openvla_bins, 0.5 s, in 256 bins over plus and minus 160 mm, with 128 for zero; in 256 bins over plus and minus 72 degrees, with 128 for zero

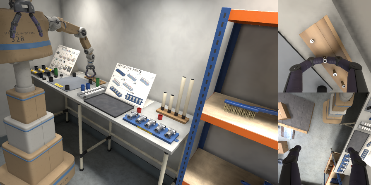R -539 -282 851, -11 92 39, 39 -32 86, 126, tips 0 -74 146, 0 74 147. L -531 -161 1912, -11 91 39, 93 -4 36, 5, tips 0 12 129, 0 -10 130. Base. Camera 670, 10 -92 -39

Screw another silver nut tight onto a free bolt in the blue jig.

128 128 128 128 128 128 255 128 128 128 128 128 128 134 101 108 129 123 126 0 128 128 128 128 128 128 128 128 128
